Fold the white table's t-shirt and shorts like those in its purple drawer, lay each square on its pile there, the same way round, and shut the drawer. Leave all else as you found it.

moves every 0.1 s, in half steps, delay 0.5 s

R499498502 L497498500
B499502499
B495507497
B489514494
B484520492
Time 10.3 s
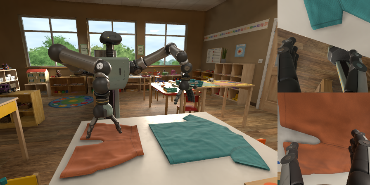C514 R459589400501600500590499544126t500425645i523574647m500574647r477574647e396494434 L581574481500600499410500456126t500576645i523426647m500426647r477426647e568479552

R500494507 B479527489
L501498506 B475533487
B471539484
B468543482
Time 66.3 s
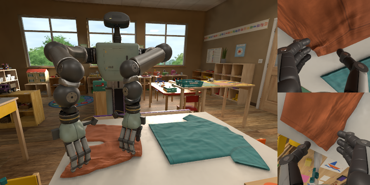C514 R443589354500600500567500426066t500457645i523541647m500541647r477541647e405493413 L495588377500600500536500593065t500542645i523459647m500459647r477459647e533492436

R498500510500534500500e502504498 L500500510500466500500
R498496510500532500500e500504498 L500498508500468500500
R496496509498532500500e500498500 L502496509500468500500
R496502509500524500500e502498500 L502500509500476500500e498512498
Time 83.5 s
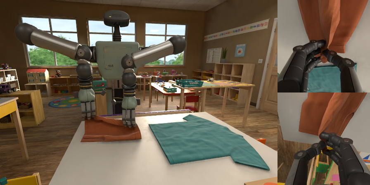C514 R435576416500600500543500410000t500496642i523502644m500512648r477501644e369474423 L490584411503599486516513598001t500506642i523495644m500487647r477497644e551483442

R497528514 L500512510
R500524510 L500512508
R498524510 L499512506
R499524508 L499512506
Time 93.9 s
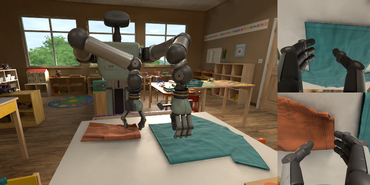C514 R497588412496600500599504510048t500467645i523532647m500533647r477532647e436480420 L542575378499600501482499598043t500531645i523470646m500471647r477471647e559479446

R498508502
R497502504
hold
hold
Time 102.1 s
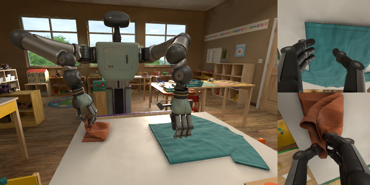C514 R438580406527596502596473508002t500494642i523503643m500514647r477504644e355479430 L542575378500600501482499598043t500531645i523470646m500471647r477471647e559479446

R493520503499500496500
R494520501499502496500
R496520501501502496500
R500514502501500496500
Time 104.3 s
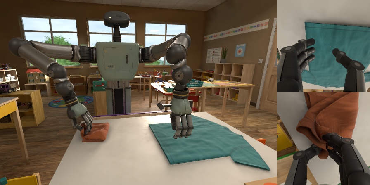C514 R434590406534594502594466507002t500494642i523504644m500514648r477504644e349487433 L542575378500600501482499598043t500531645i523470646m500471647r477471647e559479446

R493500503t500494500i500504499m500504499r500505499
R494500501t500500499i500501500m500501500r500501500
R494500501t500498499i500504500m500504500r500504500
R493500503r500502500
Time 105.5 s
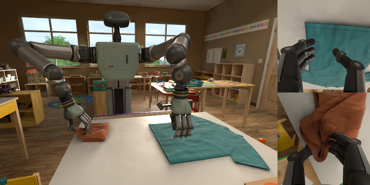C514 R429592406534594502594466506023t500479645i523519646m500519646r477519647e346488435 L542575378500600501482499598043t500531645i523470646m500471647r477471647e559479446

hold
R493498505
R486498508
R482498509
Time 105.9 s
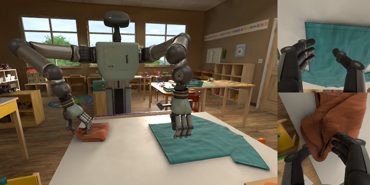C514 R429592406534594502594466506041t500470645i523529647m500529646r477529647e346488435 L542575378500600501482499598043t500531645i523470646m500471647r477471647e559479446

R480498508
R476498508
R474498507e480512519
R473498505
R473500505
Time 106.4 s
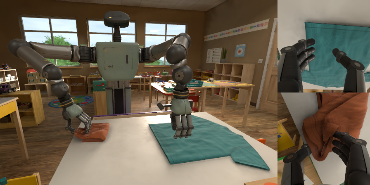C514 R427592406534594502594466507042t500469645i523529647m500529646r477529647e344488437 L542575378500600501482499598043t500531645i523470646m500471647r477471647e559479446

R473498501499500504500
R473498501500500508500
R473496501500502510500
R476496499500502508500
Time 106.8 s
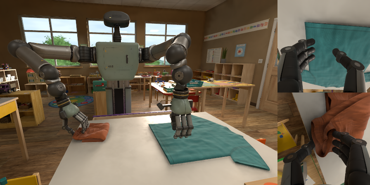C514 R421592408534594502594466507042t500469645i523529647m500529646r477529647e339490442 L542575378500600501482499598043t500531645i523470646m500471647r477471647e559479446

R478496500500500508500
R478492500498500510500
R480486498498500510500
R484480497500500510500
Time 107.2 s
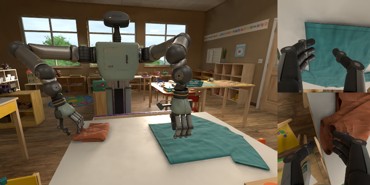C514 R415592408531595502595469506042t500469645i523529647m500529646r477529647e337490444 L541575378500600501482499598043t500531645i523470646m500471647r477471647e559480446

R491470492499502514500
R496460489499506516500
R501450486499508516500e532462473
R503448486499506516500e532462473
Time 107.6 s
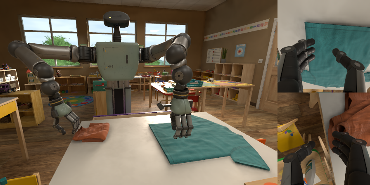C514 R409590407524597501597476506042t500469645i523529647m500529646r477529647e337488445 L541575378500600501482499598043t500531645i523470646m500471647r477471647e559480446

R501464492500504510500
hold
hold
hold
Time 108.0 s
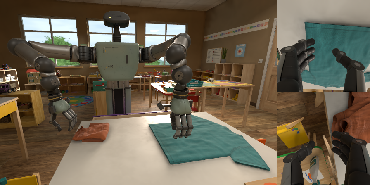C514 R407584405515599500599485503042t500469645i523529647m500529646r477529647e340483441 L542575378500600501482499598043t500531645i523470646m500471647r477471647e559480446

R518496491500512502500t500499500i500501500m500501500r500501500 L496498499498504500500
R533494478501524504500 L491500494498510500500
R540494473501530504500 L490502490500512500500
R537494475501530504500 L490504490500512500500
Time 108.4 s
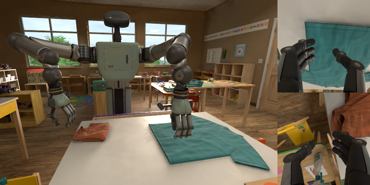C514 R407578403509600500600491500042t500469645i523529647m500529646r477529647e343480440 L542575378500600501482499598043t500531645i523470646m500471647r477471647e559479446

R537492475501530504500 L485500491500512500500
R535492474499530504500 L487498493500512500500
R537494475499530504500 L487500491500512500500
R537494475499530504500e550492471 L489502492500512500500
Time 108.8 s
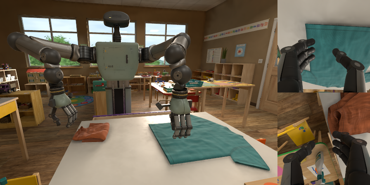C514 R412578400507600500599493489043t500469645i523530647m500530646r477530647e349479434 L540575376500600500487500599043t500531645i523470646m500471647r477471647e557480445

R538494473501530504500 L487502491498512500500
R538494473501530504500 L489500492498512500500
R537496475499530504500 L487500491500512500500
R537498476500530502500 L487502491500512500500
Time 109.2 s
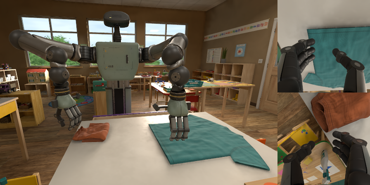C514 R420577394504600500594496466044t500469645i523530647m500530646r477530647e358478428 L537575374500600500496500600043t500531645i523470646m500471647r477471647e553480443

R535500474500532502500e550494481 L487502491500512500500
R535500474500530500500e552490483 L487500493500512500500
R538498473498530500500e550496485 L489500492500512500500
R535500474498530500500e548506485 L489502492500512500500
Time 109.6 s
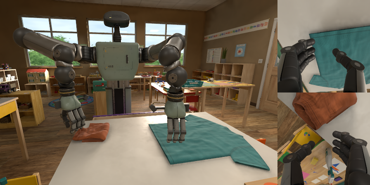C514 R428576387501600500584499446044t500469645i523530647m500530646r477530647e369477422 L535576371500600500505500600043t500531645i523470646m500471647r477471647e549481441

R535500474500530500500 L487502491498512502500
R537502475500530500500 L485500491498512502500
R537504475498530500500 L489500494500512500500
R537502475498530500500 L489500494500512500500
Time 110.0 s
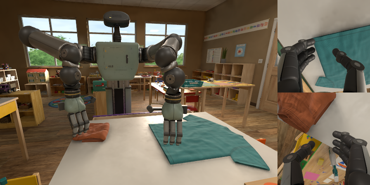C514 R436576381500600501569500428044t500469645i523530647m500530646r477530647e380476418 L532577369500600500514500599043t500531645i523470646m500471647r477471647e544482440

R535502474500530500500 L487502493500512500500
R535502476500530500500 L487502493500512500500
R537502475498530500500 L487502491498512500500
R535504476498528500500 L489500494498512500500
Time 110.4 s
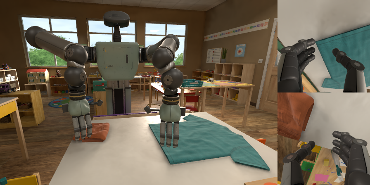C514 R444577375500600501551501414044t500469645i523530647m500530646r477530647e389479416 L529577366500600500523500597043t500531645i523470646m500471647r477471647e540483438

R521502488498518500500 L494500499
hold
hold
hold
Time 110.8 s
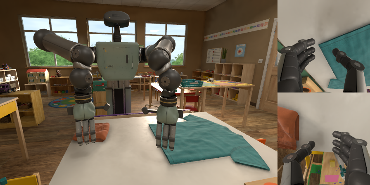C514 R452578369500600501529501404044t500469645i523530647m500530646r477530647e400482414 L526578364500600500532500595043t500531645i523470646m500471647r477471647e534485437

hold
hold
R500498502 L503498507
hold
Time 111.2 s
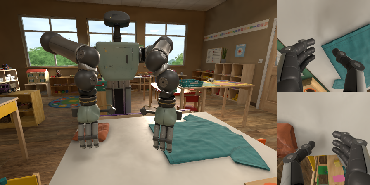C514 R456579366501600500519500402044t500469645i523530647m500530646r477530647e403484414 L525578362500600499536501593043t500531645i523470646m500471647r477471647e533485437

hold
hold
B500503500
B502510500
B504521500
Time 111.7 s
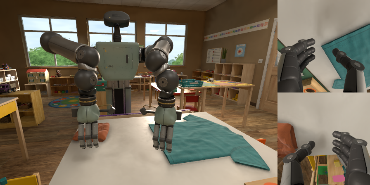C514 R456579366501600500519500402044t500469645i523530647m500530646r477530647e403483414 L526578363500600499536501593043t500531645i523470646m500471647r477471647e534485437

B506532500
B507543500
B509551500
B510558500
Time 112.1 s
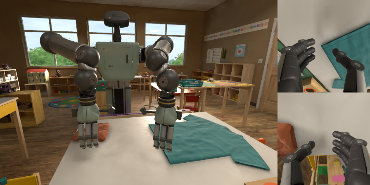C514 R456579366501600500519500402044t500469645i523530647m500530646r477530647e405483414 L526578363500600499536500593043t500531645i523470646m500471647r477471647e535485437

B511562500
B511564500
B511564500
B511563500
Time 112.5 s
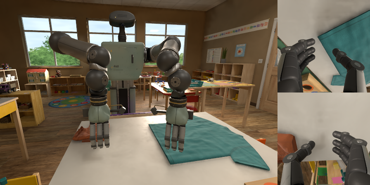C514 R475579366501600500519500402044t500469645i523530647m500530646r477530647e423484414 L545578363500600499536500593043t500531645i523470646m500471647r477471647e553485437

B510561500
B509555500
B508548500
R497498504500500500500 L497498506 B507540500
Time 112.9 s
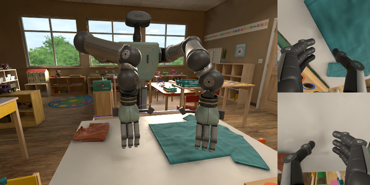C514 R503579367501600500519500402044t500469645i523530647m500530646r477530647e450484415 L573578363500600499536501593043t500531645i523470646m500471647r477471647e581485438

B505530500
B504519500
hold
hold
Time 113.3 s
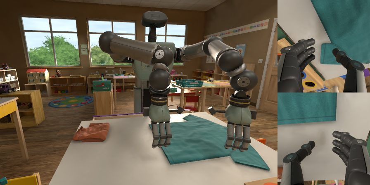C514 R526578367500600500519500402044t500469645i523530647m500530646r477530647e475483415 L596578364500600499536501593043t500531645i523470646m500471647r477471647e606485438

hold
hold
R504498503
hold
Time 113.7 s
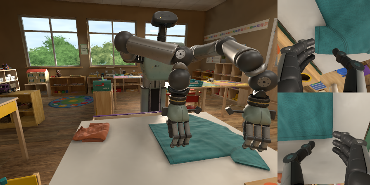C514 R538578368500600500519500402044t500469645i523530647m500530646r477530647e485483415 L608578364500600499536501593043t500531645i523470646m500471647r477471647e615485438

hold
hold
hold
B503500500
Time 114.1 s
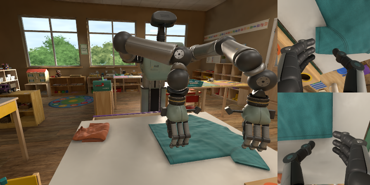C514 R536578367501600500519500402044t500469645i523530647m500530646r477530647e484483415 L606578364500600499536501593043t500531645i523470646m500471647r477471647e615485438

B510500500
B519500500
B523500500
B518500500
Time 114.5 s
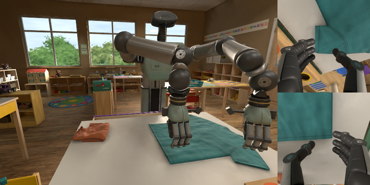C514 R537579367500600500519500402044t500469645i523530647m500530646r477530647e485484415 L607578364500600499536501593043t500531645i523470646m500471647r477471647e615485438

hold
hold
hold
hold
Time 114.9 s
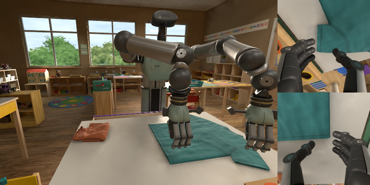C514 R538579361500600500519500402044t500469645i523530647m500530646r477530647e486484408 L608578358500600499536501593043t500531645i523470646m500471647r477471647e616485431

hold
hold
hold
hold
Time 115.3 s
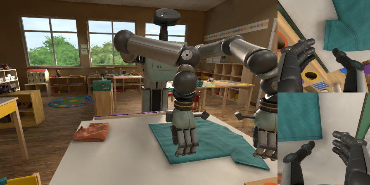C514 R539578359500600500519500402044t500469645i523530647m500530646r477530647e486483407 L608578355500600499536501593043t500531645i523470646m500471647r477471647e617484430

hold
hold
R500512508t500501500r500499500 L502510509t500499500i500501500
R501524514502500500500i500499500m500499500 L504524513502500500500
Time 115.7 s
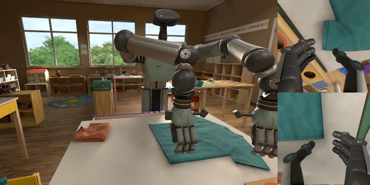C514 R539579359500600500519500402044t500469645i523530647m500530646r477530647e486484407 L609579355500600500536500593043t500531645i523470646m500471647r477471647e616485430

R501528516 L506528513502500498500e491534496
R501526516502500500500 L504524513502500498500
R499526516 L501524514
R499524514502500500500 L504522513502502498500
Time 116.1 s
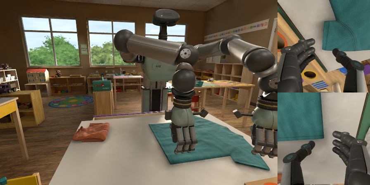C514 R539579359500600500519500402044t500469645i523530647m500530646r477530647e486484407 L609578356500600499536501593043t500531645i523470646m500471647r477471647e617485430

R500520510 L502522511
R500522508 L500522508
R499520504 L501520504
R499520504 L501518504
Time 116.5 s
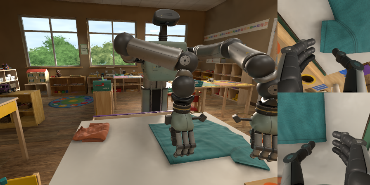C514 R539585362500600502519502402042t500469645i523529647m500529646r477529647e486488406 L609585358501600501536499593042t500531645i523471646m500471647r477471647e618490429

R499518504 L499518504
R500516502 L497514504
R500510502 L497508506
R498502502
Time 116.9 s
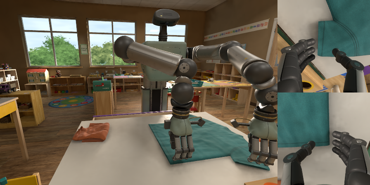C514 R539590364500600503519503402042t500469645i523529647m500529646r477529647e486491406 L610590359501600502537497593042t500531645i523471646m500471647r477471647e616493429

hold
L501498504
hold
hold
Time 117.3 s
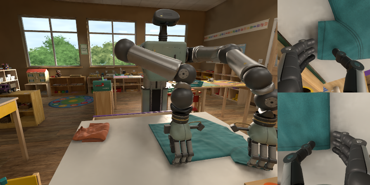C514 R539595364500600503519503402042t500469645i523529647m500529646r477529647e487493406 L610594358501600502537498593042t500531645i523471646m500471647r477471647e615496429

hold
R501500504 L501500506
R501502504 L501502506
R500504502 L501504506
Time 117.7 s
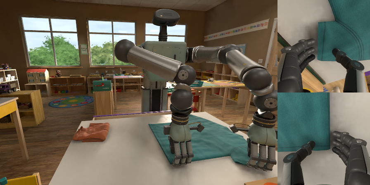C514 R539595364500600502519502402042t500469645i523529647m500529646r477529647e486493406 L610594358501600502537498593042t500531645i523471646m500471647r477471647e615496429

R500504502 L499504506
R500504502 L499504504
R499504504 L499502504
R499504504 L501502506
R500504502 L501504506
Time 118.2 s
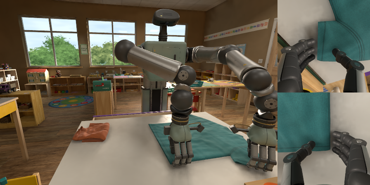C514 R539595364500600502519502402042t500469645i523529647m500529646r477529647e487494406 L610595359501600502537498593042t500531645i523471646m500471647r477471647e615497429

Lm500501500
R499504504 Li500499500
Lr500501500
hold
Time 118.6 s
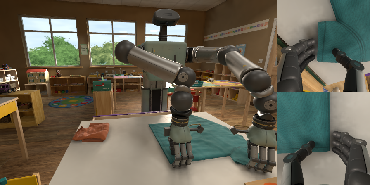C514 R539596364500600502519502402042t500469645i523529646m500529646r477529647e487494406 L610595358501600502537498593042t500531645i523471646m500470646r477471647e615497429

hold
Rt500502500i500498500m500497500r500498500 Lt500498500i500502500m500503500r500503500
R499504508t500504499m500498500 L502504511t500495499m500502500r500502500
R498504510t500509498i500496499m500496499r500496499 L504504513t500490497i500504499m500504499r500504499
R498504512t500515496i500492499m500494499r500492499 L504504513t500485496i500507499m500507499r500507499
R498504512m500494499 L504502513i500507499m500507499r500507499
R498502512t500513496i500492499m500493499r500492499 L504502513t500487497i500508499m500509499r500508499
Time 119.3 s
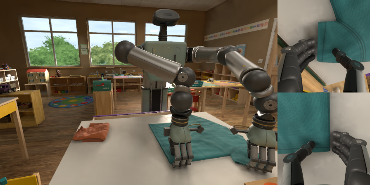C514 R539596364500600502519502402042t500469645i523529646m500529646r477529646e487494406 L610595358501600502537498593042t500531645i523472646m500471646r477471646e614498429

R498502512t500511497i500492499m500492499r500492499 L504502513t500490497i500508499m500508499r500508499
R498502510t500509498i500493499m500493499r500492499 L504502513t500491498i500507499m500508499r500507499
R498502510t500507499i500493499m500494499r500493499 L504502513t500493498i500506499m500507499r500507499
R498502510t500506499i500494499m500494499r500494499 L504502513t500494499i500505499m500506499r500506499
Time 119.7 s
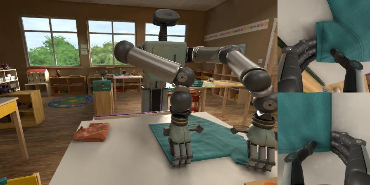C514 R539597365500600502519502402025t500481642i523523645m500523645r477523646e486494406 L610596360501600502537498593025t500519642i523477645m500476645r477477646e617496429

R498502512t500505499i500495499m500494499r500495499 L502502511t500495499i500505499m500505499r500505499
R498502512t500504499i500495499m500495499r500495499 L502502511t500495499m500505499r500504499
R498502512t500504500i500496500m500495500 L502502513i500504500r500504500
R497502514t500504499i500496500r500497500 L505502517t500496499m500505500
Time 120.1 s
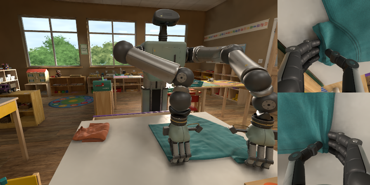C514 R538597366500600502519502402009t500490640i523517645m500517645r477516645e484495406 L611596361501600502537498593009t500510640i523484644m500483645r477484645e620496430

R497502514t500504499m500495500r500497500 L505504515t500496499i500503500m500506499r500503500
R498504510t500505499i500496500m500494499r500497500 Lt500495499i500504500m500507499r500503500
Rm500493499r500497500
L501504506t500495498r500503499
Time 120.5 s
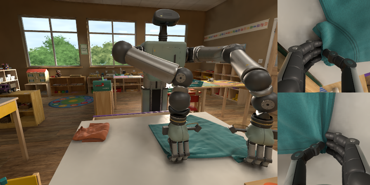C514 R538597368500600502519502402000t500495639i523511644m500513644r477509643e483495406 L611596363501600502537498593001t500506639i523489644m500487644r477489644e622495430

Rt500505498i500497499m500492499r500497500 Lt500494498i500503499m500508498r500503499
Rt500506498i500496499m500492498 Li500503499m500509498
Rm500491498 Li500503499
Rt500507497r500498499 Lt500494497i500503499r500502500
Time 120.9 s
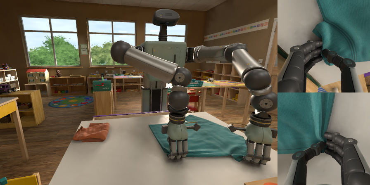C514 R538597369500600502519502402000t500496640i523507644m500512645r477506644e482495406 L612596364501600501537498593000t500505640i523492644m500487645r477493644e625494431

Rt500507497 Lt500493497i500503499m500510498
Ri500498499m500490497r500498499
Rr500498500
R497504506 L501502506i500503499m500510497
R497498506 L500494508t500492496r500501499
R499494508t500507497i500498500 L500484508m500511497
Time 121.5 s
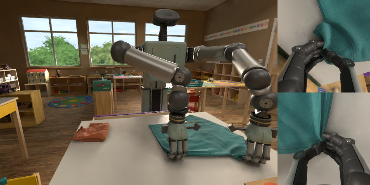C514 R538597369500600502519502402000t500496641i523505644m500512646r477503643e482494406 L612596364501600501537498593000t500504641i523494644m500487646r477496644e625494431

R499488508 L500474508
R496482509t500507497i500497500m500489497r500499500 L498466512r500501500
R496482509t500508496i500497499 L497466516
R499488506r500499500 L500474512t500493497i500502500
R501494504i500497499m500490496r500498499
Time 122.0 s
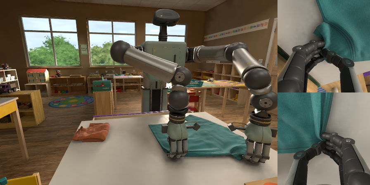C514 R538596370500600502519502402000t500497641i523504644m500512646r477502643e482494406 L612595364501600502537498593000t500503641i523495644m500487647r477496643e626493431

Lm500512496
Lt500492496i500503499r500501500
Rt500506497r500499500
hold
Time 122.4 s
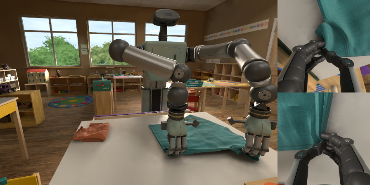C514 R537593371500600502519502402000t500500640i523502643m500511647r477501643e480493406 L611588367501600502537498593000t500503641i523496644m500487647r477497643e629488433

R500498502 L500498502i500503499m500513495r500501500
Rm500489496
hold
Lr500501500
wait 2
